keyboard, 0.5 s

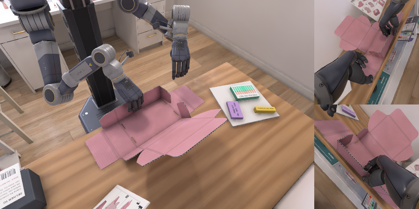R -80 596 486, 1 100 -1, 79 -1 -61, 4, tips 15 36 124, 24 57 125, 3 54 125, -12 51 118, -28 53 109. L 90 535 632, 0 100 -8, -1 8 100, 38, tips 16 -23 124, 21 -84 125, 4 -70 125, -13 -70 122, -28 -72 110. Base. Camera 639, 2 77 63, 100 -2 0

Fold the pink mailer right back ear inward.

R> a24 r47 s10 k2 q5 l1 z21 thumb 0 -8 0 index -2 8 1 middle 1 12 0 ring -1 14 3 little -1 14 0 L> a49 r19 s40 k1 q12 x6 thumb 0 -3 0 index 0 8 0
